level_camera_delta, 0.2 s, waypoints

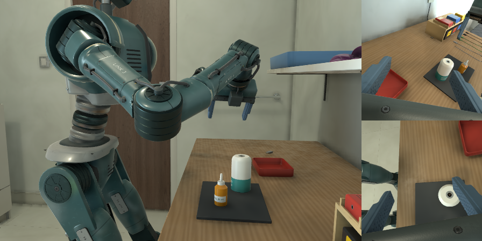R 136 111 888, -7 77 64, 100 7 3, 90. L 187 70 1155, 45 33 -83, -88 4 -46, 90. Base. Camera 1129, 0 14 99, 100 0 0

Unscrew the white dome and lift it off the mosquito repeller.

R507527502480497499500 L500546462500508502500 B500500500
